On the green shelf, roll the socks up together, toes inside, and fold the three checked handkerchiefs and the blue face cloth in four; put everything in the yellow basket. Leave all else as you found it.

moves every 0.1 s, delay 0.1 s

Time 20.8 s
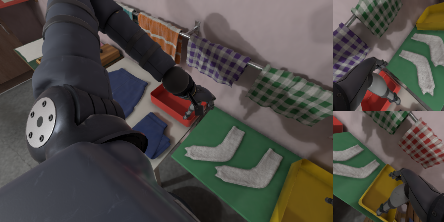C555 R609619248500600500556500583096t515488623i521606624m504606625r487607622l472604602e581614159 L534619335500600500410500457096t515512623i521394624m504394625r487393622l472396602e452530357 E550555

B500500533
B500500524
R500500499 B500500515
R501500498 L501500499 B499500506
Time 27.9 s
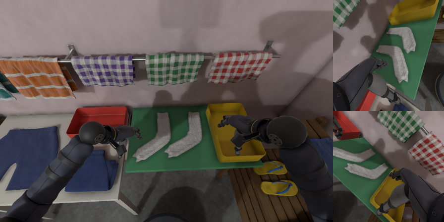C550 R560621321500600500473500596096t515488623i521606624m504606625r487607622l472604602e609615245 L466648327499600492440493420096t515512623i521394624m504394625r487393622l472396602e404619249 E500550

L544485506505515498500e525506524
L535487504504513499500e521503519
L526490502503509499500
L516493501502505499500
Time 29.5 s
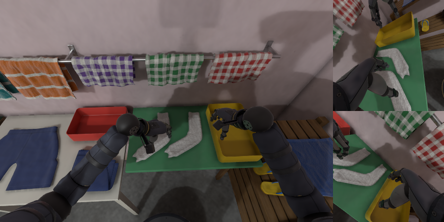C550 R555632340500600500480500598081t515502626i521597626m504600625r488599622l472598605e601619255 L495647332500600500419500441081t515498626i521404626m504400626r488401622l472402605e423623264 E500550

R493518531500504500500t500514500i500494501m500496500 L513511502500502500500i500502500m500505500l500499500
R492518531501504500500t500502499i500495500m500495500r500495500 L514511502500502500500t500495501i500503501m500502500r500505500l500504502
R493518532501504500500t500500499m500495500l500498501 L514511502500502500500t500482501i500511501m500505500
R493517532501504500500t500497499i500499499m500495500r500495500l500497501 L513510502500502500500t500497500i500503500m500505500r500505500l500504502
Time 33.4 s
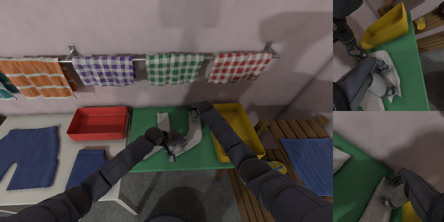C550 R542673387500600501503499600044t515518625i521576626m504576625r488578622l472579609e569615287 L515673335501600500415501448045t515483624i521423625m504424625r488422622l473421609e437625269 E500550

hold
hold
hold
Ri500501500
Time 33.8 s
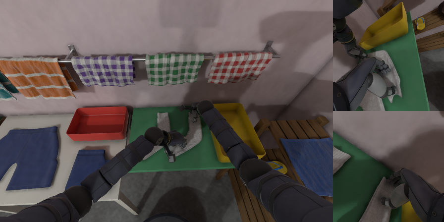C550 R542672386500600500503500600045t515517625i521576626m504576625r488578622l472579609e569615287 L515673335500600500415500448045t515483624i521423625m504424625r488422622l473421609e436625268 E500550

hold
R500501500 L500501500m499499501
R500502500t501500500 L500502500
hold
R500502500
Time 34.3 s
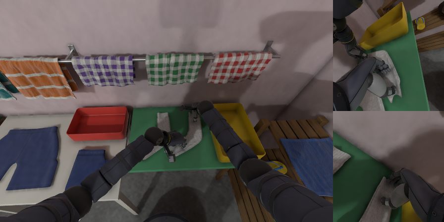C550 R542673386500600501503499600045t515517625i521577625m504576625r488578622l472579609e569615287 L515673335501600500415500448045t515483624i521423625m504423625r488422622l473421609e436625268 E500550

R500503500
Rm499501500 L500503500i501500500
Lt500500501m500499500
Rt500500499
hold
R500503500
R500503500 Lm501499501
Rt501500501i501500500m501501501
Li499500500
Lt499500500
Rm500499500r500497500l500497500 Lt500499500m499500500r500503500l500503500
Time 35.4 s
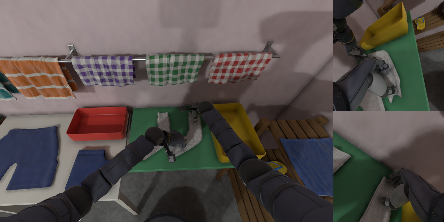C550 R542673386500600501503499600045t515517624i521577625m504577626r488578622l472579609e569615287 L515673335500600500415500447045t515483625i521423625m504424626r488422622l473421609e437625269 E500550

R500503499t500507499i499496499m500498499r500493500l500493500 L500503501t500494499i500502500m500502500r500507500l500506500
Rt501515498i499492499m500495499 L501503501t501488498i500505499m500503499
R500503498t502525494i499487498m500493498 L502503502t501480496i500510499m500506499l500504500
R500503498t503531490i500484497m500490498r500497500l500497500 Lt502473492i500515497m500508498r500502500l500503500
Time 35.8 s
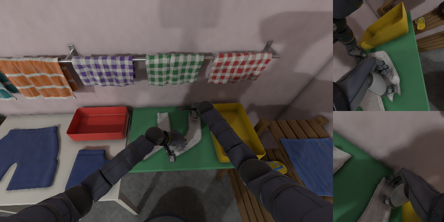C550 R542673386500600501503499600032t516526623i521571625m504574625r488571622l472573609e569615287 L515673335500600500415500448035t515476624i521426625m504426625r488429622l473426609e437625269 E500550

R500502498t502522492i500486497m500491498r500495500l500496500 L501502501t502476492i500515497m500509498r500503500l500503500
R500502498t500509498m500493500r500494500l500494500 L502502500t501486495m500507499r500505500l500505500
R500501498t499497503i500497500r500493500l500493500 L502501501t500499500i500505499m500505500r500506500l500506500
R500501497t499494503i500498500r500495500l500494500 L502501501t499504503i500503500m500502501r500505500l500506500
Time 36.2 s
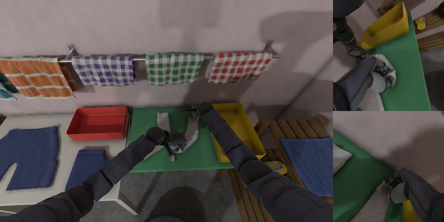C550 R542673385500600501503499600000t517547617i521560623m504563623r488566622l472568609e570616285 L516673335500600500415500448001t517453617i521438623m504436623r488433622l472431609e438625269 E500550

Rt499493504i500499501m500499501r500495500l500495500 L502502501t499505503i500502501r500504500
R501502498t499493503i500500501 L502502501t499505503m500500501r500504500l500503500
R501502497i500501501r500497500 L502503501m500500501l500503500
R501503497t500498501i500499501m500499501r500497500l501498500 Lt500500501m500501501r500503500l500503500
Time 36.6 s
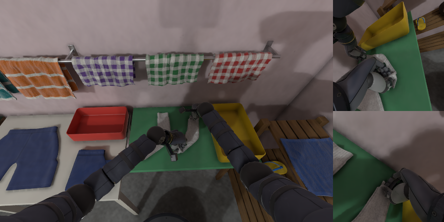C550 R542673384500600501502499600006t516540622i521560624m504562624r488560622l472562609e570616285 L517673336501600500415500448004t516459621i521442623m504438623r488439622l472436609e438625270 E500550

R501503498i500499500 L501503501t500497500i500500501m500501501
R501504498t500502500i500497500m500498500l500498500 L502503501t501495498i500501500m500501500r500502500l500502500
R500504497t501509497i500494498m500496499r500499500l500498500 L502503501t501489496i500505499m500503500r500502500l500502500
R500504497t501513495i500492497m500495498r500499500 L502502501t502486494i500506498m500504499r500502500l500502500
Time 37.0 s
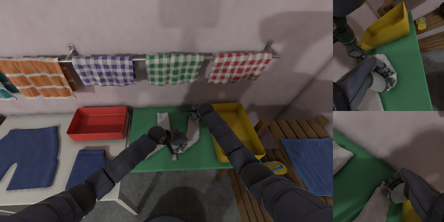C550 R542673383500600501502499600004t516540622i521558624m504560624r488558622l472560609e571617284 L517673336501600500415501448001t516458621i521443623m504441623r488441622l472439609e439625270 E500550

R501504497t502517492i499490496m500494498r500498500l500498500 L502502501t502481492i500509497m500505499
R501503497t502520490i499488495m500494498 L502503502t503479490i499512496m500505499r500502500l500502500
R501503497t503523488i499485494m500494498 L502503502t503476488i499514495m500505499
R501504498t503523488r500499500l500499500 L502502501t503476487i499515494m500505498r500502500l500502500
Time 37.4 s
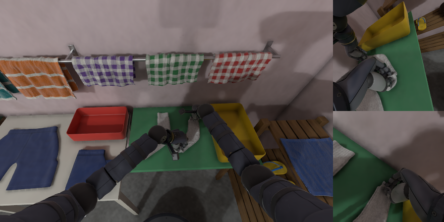C550 R541673382500600501503499600000t516544621i520557624m504556623r488556622l472558609e571617283 L518673337501600500415501448000t516456621i521443624m504445623r488443622l472442609e440624271 E500550

R501504498t503524488i500483494m500495498r500499500l500499500 L502503501t504475487i499516494m500506498r500502500l500502500
R501504497m500495498r500498500l500498500 L502503502t504474486r500502500l500502500
Rt503524487i499482493m501494498 Li499517493r500502500l500502500
Rt503524487i497481492m501494498r500498500l500497500 Li499518493m501506498r500502500l500502500
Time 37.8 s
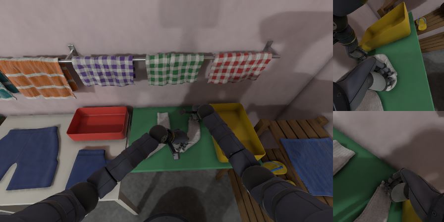C550 R542673382500600501503499600000t517546620i523558625m504554623r488554622l472556609e571618283 L519673338501600500415501448000t516455621i521443624m504446623r488446622l472444609e441624271 E500550

Rr500498500 L500503500t504474486
Rm500494498 Lt503474486m501506497
R502504499 Lr500501500l500501500
Rm500493497 Li496519492
Ri499480492r500499500 Lt503473485m500507497r500501500
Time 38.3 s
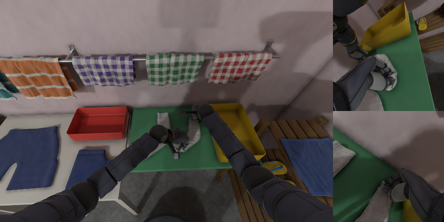C550 R541673381500600501502499600000t515546621i520558625m504554623r488552622l472554609e571618282 L519673338501600500415501447000t517455622i523443625m505446624r488447622l472446609e441624271 E500550

hold
L499503501
Lr500501500l500501500
Rt505525486l500499500
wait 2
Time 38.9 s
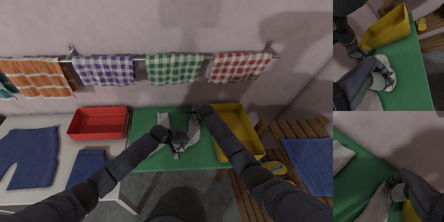C550 R541673381500600501502499600000t515546621i516558625m503554624r488551622l472553609e571618282 L519673337501600500415501448000t513455621i517442625m504446624r488449622l472447609e441624271 E500550

R501502500 L499501501
R501499500 L499498501
R501495500 L499494501
R501489500i503479491 L500488501i503520492
R500485500 L500485500
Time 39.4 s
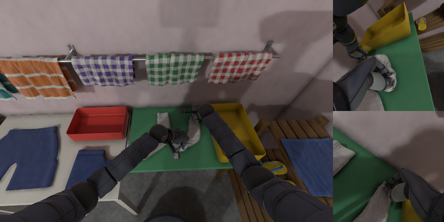C550 R541672381500600500503500600000t515546621i516558625m503554624r488551622l472553609e572618282 L519672337500600500415500448000t513455621i517442625m504446624r488449622l472447609e440624271 E500550

R499485500m501493497e506496503 L500485499m501508496
R500486500e508496504 L500486500
R500486500 L500486500t504473485
R500488500 L500488500
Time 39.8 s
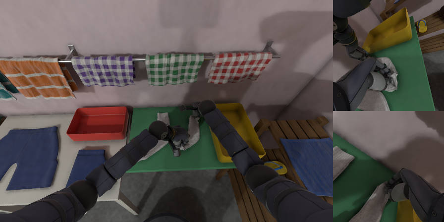C550 R542666381500600500503500600000t515547621i517558625m503554624r488551622l472553609e574617283 L519666337500600500415500448000t515454622i521442625m504446625r488449622l472447609e440623272 E500550

R500490500 L500491500m500509496
R500494500 L500494500
Li498521491r500501500
Ll500501500
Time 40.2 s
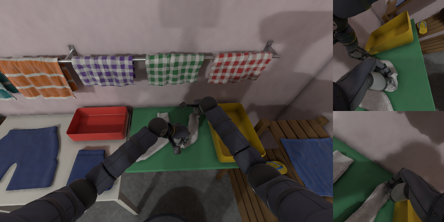C550 R541661381500600500503500600000t515546621i517558625m503554624r488551622l472553609e575616283 L519661337500600500415500447000t515454622i521442626m504447625r488449622l472447609e439623273 E500550

Lt504473485
Li493518492
Lm501508496
hold
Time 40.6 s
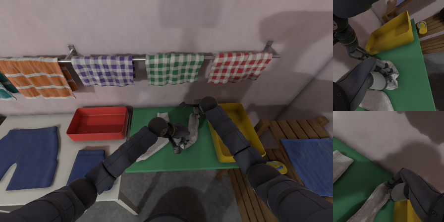C550 R542661381500600500503500600000t515546621i517558625m503554624r488551622l472553609e575616283 L519661337500600500415500448000t517452621i528445625m503447624r488450622l472448609e439623273 E500550

hold
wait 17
Li492518492
hold
Li494520491
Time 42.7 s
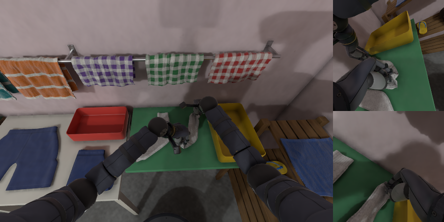C550 R542661381500600500503500600000t515547621i517558625m503554624r488551622l472553609e575616283 L519661337500600500415500448000t516451621i525444626m503446625r488450622l472448609e439623273 E500550

Lt507476486
hold
Lm502512494r500501500l500501500
hold
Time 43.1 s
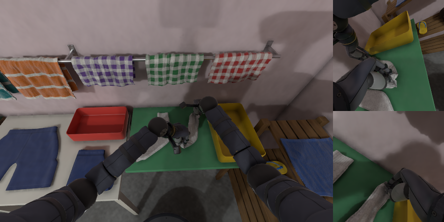C550 R542661381500600500503500600000t515546621i517558625m503554624r488551622l472553609e575616283 L519661337500600500415500448000t515450620i526444626m503444626r488450622l472448609e439623273 E500550

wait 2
R499499500
R498495500 L498496499
R496491500 L496492499
R493487500 L493487500
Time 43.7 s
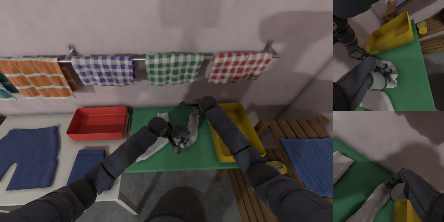C550 R541660381500600500503500600000t515546621i517558625m503554624r488551622l472553609e575616283 L518660337500600500415500448000t515450620i526444626m504444626r488451622l472449609e439623273 E500550

R490483499 L490484500e487494507
R487484499 L488485499e481492509
R486487499e499495507 L487488498e483494505
R484491499e502493509 L486491497500499500500e486497500
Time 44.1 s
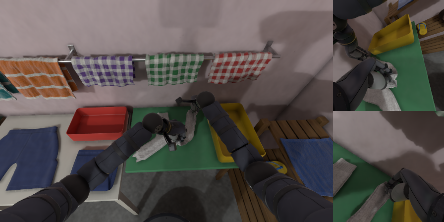C550 R536654380500600500503500600000t515546621i517558625m503554624r488551622l472553609e573615285 L514654337500600500415500447000t515450620i526444626m504444626r488451622l472449609e434621275 E500550

R483495499500499500500e498495507 L486495497500498500500
R481498497499498500500 L484498496
R479499497500498500500 L483499496499498500500
R478500498500498500500 L482500497
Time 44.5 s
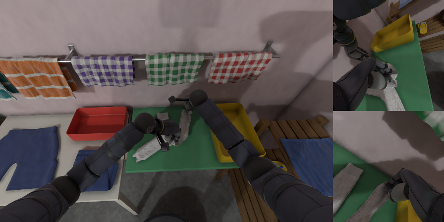C550 R528652380500600500501500600000t515546621i517558625m503554624r488551622l472553609e572614287 L507652335500600500416500446000t515450620i526444626m504444626r488451622l472449609e427620274 E500550

R478500498 L482500496500498500500
R479500498500499500500 L482500496
R479500498500498500500 L483500497500498500500
R479500498 L483500496500498500500
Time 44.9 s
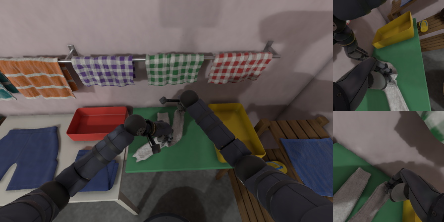C550 R519652379500600500499500600000t515546621i517558625m503554624r488551622l472553609e566614289 L499652334500600500418500443000t515450620i526444626m504444626r488451622l472449609e421620270 E500550

R479500498500499500500 L483500496500498500500
R479499498500498500500 L483500497500498501500
R479499498 L483500496500498501500
R480501498500499500500 L484502496500498500500
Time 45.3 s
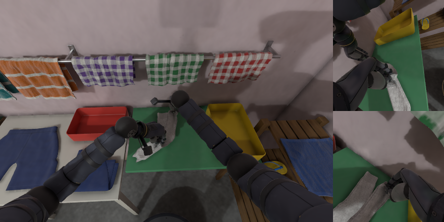C550 R509652378500600500496500600000t515546621i517558625m503554624r488551622l472553609e560613290 L491652332500600500420500441000t515450620i526444626m504444626r488451622l472449609e415619267 E500550

R483502498500499500500 L486502497
R486504499 L488504498500499500500
R490505500501499500500 L491506499
R494508500 L495508500
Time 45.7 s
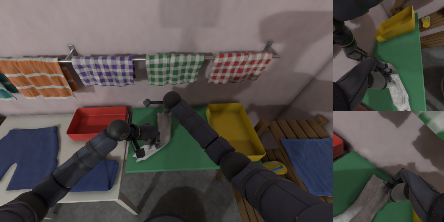C550 R502653377500600500495500600000t515546621i517558625m503554624r488551622l472553609e555612291 L486653331500600500421500439000t515450620i526444626m504444626r488451622l472449609e410618263 E500550

R496510500 L497509500
R497510500e500498502 L497510500
R498509500e503497504 L498510501
R499507501e503497504 L498508500
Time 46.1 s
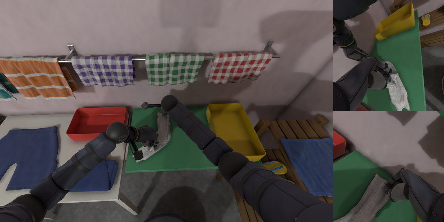C550 R500657377501600500494500600000t515546621i517558625m503554624r488551622l472553609e554612291 L484657331500600500421500439000t515450620i526444626m504444626r488451622l472449609e409619261 E500550

R499506501e502497504 L499505500
L500503500
L500501500
hold
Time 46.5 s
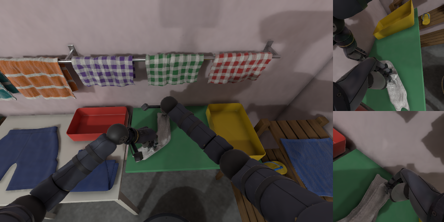C550 R500659378501600500494500600000t515546621i517558625m503554624r488551622l472553609e554611292 L483660331500600500421500439000t515450620i526444626m504444626r488451622l472449609e409619260 E500550

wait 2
R500502500 L500502500
R501505499 L501504500
R501507499 L501506499
R500509500 L500508500
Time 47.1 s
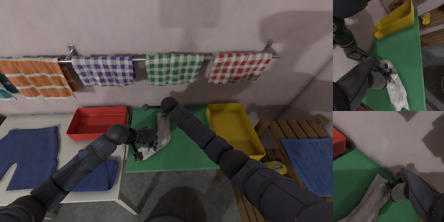C550 R500660377500600500494500600000t515546621i517558625m503554624r488551622l472553609e554611292 L484660331500600500421500439000t515450620i526444626m504444626r488451622l472449609e409619260 E500550

R499509500 L499509500
R498509500 L498509500
R497509501 L496509501
R496509501e498496505 L495509502
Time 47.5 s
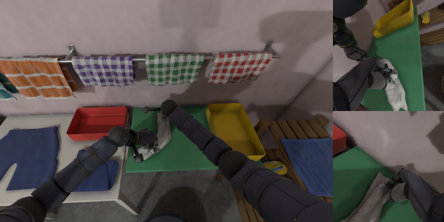C550 R500664377500600500494500600000t515546621i517558625m503554624r488551622l472553609e553611291 L483664331500600500421500439000t515450620i526444626m504444626r488451622l472449609e409619259 E500550

R495508502e498494507 L495509502
R495508502e496495505 L495508502
R494508502e495495505 L495508502
R495508501e496495505 L495508501
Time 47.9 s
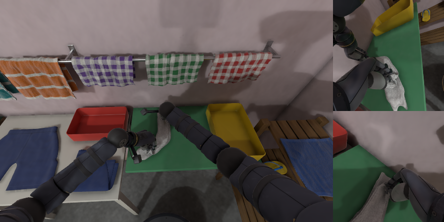C550 R498668378501600500494500600000t515546621i517558625m503554624r488551622l472553609e552609293 L481668332500600500421500439000t515450620i526444626m504444626r488451622l472449609e409619259 E500550

R496506501e497496504 L496507501
R497504501e498496504 L497505501
hold
hold
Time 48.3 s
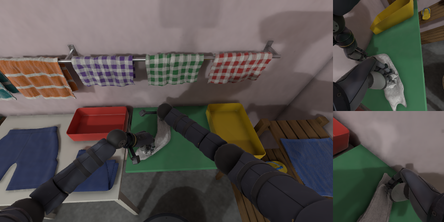C550 R496671379501600500494500600000t515546621i517558625m503554624r488551622l472553609e550607295 L479671333500600500421500439000t515450620i526444626m504444626r488451622l472449609e408619259 E500550

hold
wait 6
R500501500
L500501500
R500500500
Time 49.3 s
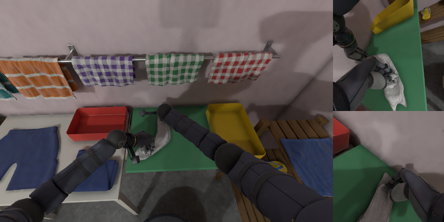C550 R496671379500600500494500600000t515546621i517558625m503554624r488551622l472553609e550607295 L479671333500600500421500439000t515450620i526444626m504444626r488451622l472449609e408619258 E500550

L500501500
hold
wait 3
R500500501t504522488i503480492 Lt504480488i494518492m501511494r500499500l500499500
R500501502t502510496i503487495m501497499r500502500l500503500 L499500499t502492496i494511495m501506496r500496500l500496500
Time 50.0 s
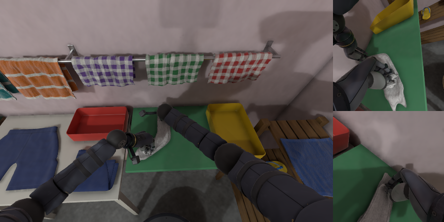C550 R496672379500600500494500600000t515546621i517558625m503554624r488551622l472553609e550607295 L479672333500600500421500439000t515450620i526444626m504444626r488451622l472449609e408619258 E500550

R500500502t499494502i502497499m501503501r500507500l500506500 L498501498t501509503i495501499m501500499r500493500l500492500
R499499502t497489504i499501500m500506502r500508500 Lt501515504i497497500m500498499r500492500
R499500502t497485504i500503500m500509502r500508500l501507500 L498500499t502520505i498495500m500496499r500492500l500493500
R500500502t499487502i500504500l501506500 L498500499t502517502m500496499r500494500l500494500
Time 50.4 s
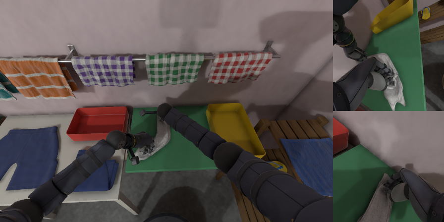C550 R496672380500600500494500600003t515539624i521558625m504557625r488558622l472558609e550607296 L479672332500600500421500439002t515459623i522442626m504442625r488443622l472442609e408619258 E500550

R500500503t500492500i500505500m500506500r500505500l500507500 L498500499t500510501i499495500m500495500r500494500l500494500
R500501503t500495500i500503500l500504500 L499500498t500502500
R500501502t500495500i500504500m500505500r500504500l500504500 L499500498t499501500i500496500m500496501r500496500l500496500
R500501502t500497500m500503500 L498500498m500497500l500497500
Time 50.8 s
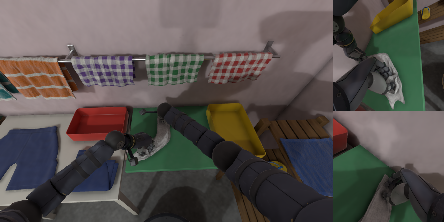C550 R496672381500600500494500600019t515529624i521563625m504563625r488564622l472565609e548606296 L478672331500600500421500439019t515471625i521437626m504437625r488437622l472435609e407619257 E500550

R500501502t500495500i500504500m500505500r500504500l500504500 Lt500503500i500496500m500496500r500496500l500495500
R500501502 L498500499l500497500
R500501502t501494499i500504500m500506500r500504500l500505500 L498500499t500504500i500496500m500496500r500496500l500496500
R500501502i500504500m500503500l500503500 L498500499r500497500
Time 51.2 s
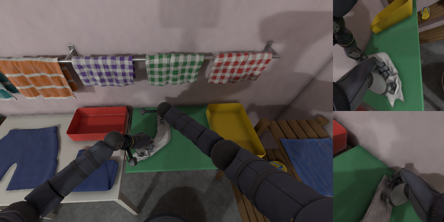C550 R495672382500600500494500600027t514525624i521566625m504568625r488568622l472569609e547605297 L477672331500600500421500439025t515473625i521433625m504433625r488432622l472430609e406619257 E500550

R500500502t501493500i500506500m500503500r500504500l500504500 L498500498t500505500i500496500m500496500r500496500l500496500
R500500502i500506500l500503500 L498500498l500497500
R500501502t500493500i500506500m500503500r500504500l500504500 L498500499t500505500i500496500m500496500r500496500l500496500
R500501502t500495500i500503500 L498500499t500503500l500497500
